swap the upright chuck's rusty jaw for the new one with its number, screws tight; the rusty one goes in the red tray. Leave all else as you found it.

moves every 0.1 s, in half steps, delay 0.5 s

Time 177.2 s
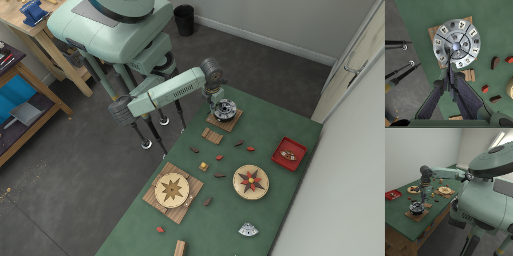C561 R501719395501600499551499414004e417673365

R527502540502612499500e539476501
R533500531502608499500e547490495
R541500525502614499500e567518480
R547500518502614499500e575532473
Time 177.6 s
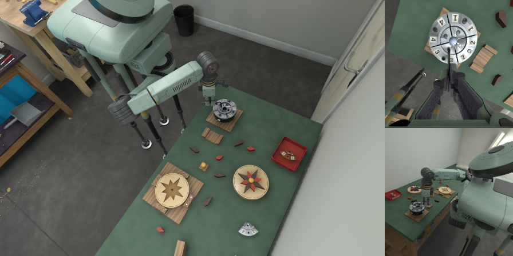C561 R500719405500600499476499403004e421672365

R549500508500616498500e567528478
R550500498500616498500e547506493
R542500490501598496500e518482509
R530500487501576496500e498468518
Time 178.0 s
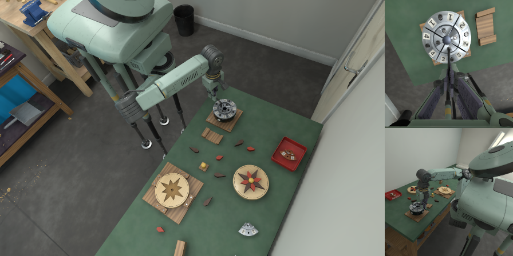C561 R506719412499600499414499450004e433669364

R516496492499542496500e495476513
R502492499499508498500
R490492506498472500500
R475494510500438500500
